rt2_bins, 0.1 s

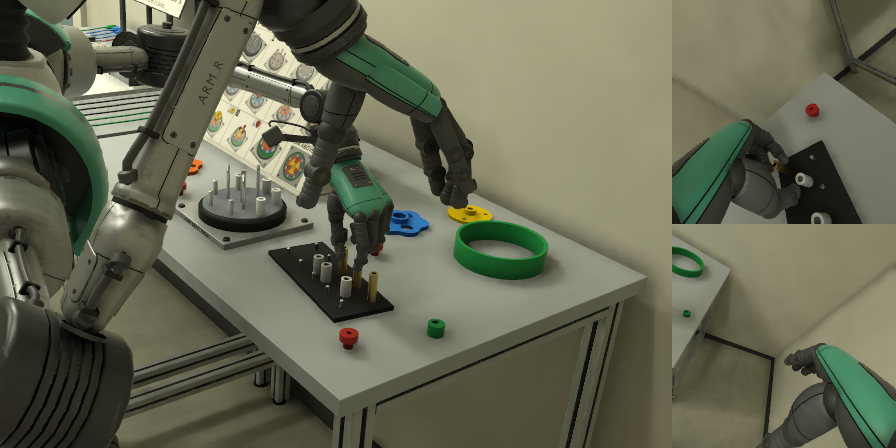R 342 -415 1214, 0 0 -100, 100 0 0, 96, tips 15 -12 123, 21 106 124, 4 106 125, -13 107 122, -28 104 102. L 495 16 922, 0 0 -100, -27 96 0, 15, tips 15 -26 124, 15 -68 125, 7 -44 74, -10 -40 66, -21 -39 60. Base. Camera 88 -1000 1469, 32 85 -41, 94 -32 7

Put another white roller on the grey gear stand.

0 128 128 128 128 128 128 0 128 128 128 128 128 128 128 128 128 128 128 128 128 128 128 128 128 123 128 128 128 214 128 128 128 128 128 128 128 128 128 128 128 128 128 128 128 128 128 128
